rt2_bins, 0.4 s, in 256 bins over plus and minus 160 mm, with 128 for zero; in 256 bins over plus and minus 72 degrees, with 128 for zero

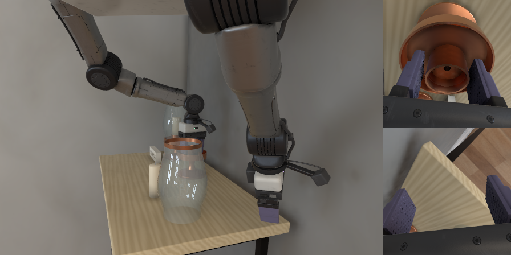R 35 -301 92, 39 -16 -91, -89 18 -41, 94. L 417 -53 100, 0 0 -100, -63 77 0, 56. Base. Camera -573 -208 351, 97 16 -16, 16 -99 2

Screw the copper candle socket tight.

0 128 128 128 128 128 128 0 128 128 128 128 128 126 232 128 128 128
